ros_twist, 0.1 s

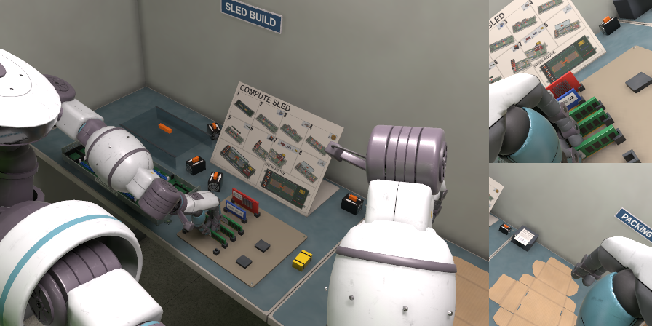R 429 -545 531, 0 0 -100, 100 0 0, 119, tips 21 -14 152, 30 130 154, 6 130 155. L 582 53 38, 18 1 -98, -98 0 -18, 0, tips 22 -47 153, 33 -68 154, 9 -68 154. Base. Camera -206 -756 1133, 60 52 -60, 67 -75 2

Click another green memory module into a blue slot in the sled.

right_twist: {linear: {x: 0.000, y: 0.000, z: 0.000}, angular: {x: 0.00, y: 0.00, z: 0.00}}
right_gripper: {position: 0.119}
right_thumb: {thumb_x: 0.000, thumb_y: 0.000, thumb_z: 0.000}
right_index: {index_x: 0.000, index_y: 0.000, index_z: 0.000}
right_middle: {middle_x: 0.000, middle_y: 0.000, middle_z: 0.000}
left_twist: {linear: {x: -0.001, y: -0.002, z: 0.076}, angular: {x: 0.00, y: 0.00, z: 0.00}}
left_gripper: {position: 0.000}
left_thumb: {thumb_x: 0.000, thumb_y: 0.000, thumb_z: 0.000}
left_index: {index_x: 0.000, index_y: 0.000, index_z: 0.000}
left_middle: {middle_x: 0.000, middle_y: 0.000, middle_z: 0.000}
cmd_vel: {linear: {x: 0.000, y: 0.000}, angular: {z: 0.00}}
